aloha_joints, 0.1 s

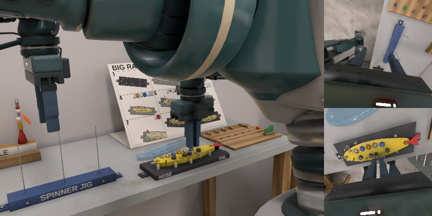R joints 63 25 -82 113 -115 96 85, 356 -46 68, 1 0 -100, -1 -100 0, 10. L joints 120 81 -116 132 -85 89 -40, 323 316 201, 0 0 -100, 100 0 0, 63. Torso joints 429. Base. Camera -233 405 341, 83 -51 -23, -52 -85 -3
[2.087, 1.407, -2.024, 2.296, -1.475, 1.560, -0.697, 0.57, 1.096, 0.436, -1.430, 1.965, -2.001, 1.673, 1.484, 0.09, 0.429, 0.000, 0.000, 0.000]

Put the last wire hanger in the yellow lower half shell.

[2.087, 1.406, -2.023, 2.296, -1.474, 1.560, -0.696, 0.57, 1.080, 0.341, -1.442, 1.907, -2.023, 1.669, 1.536, 0.07, 0.429, 0.000, 0.000, 0.000]
